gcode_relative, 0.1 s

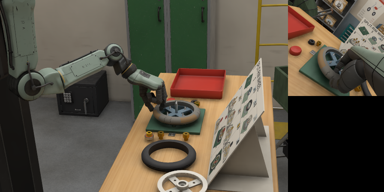R 354 336 56, 13 3 -99, 96 24 14, 7, tips 19 38 148, 21 75 150, 8 52 85, -13 49 75. Camera 1049 -1080 804, -42 81 -41, 89 45 -5

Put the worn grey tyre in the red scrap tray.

G91 G1 X-0.6 Y0.4 Z13.5 A0.0 B0.0 C0.0 S0.0
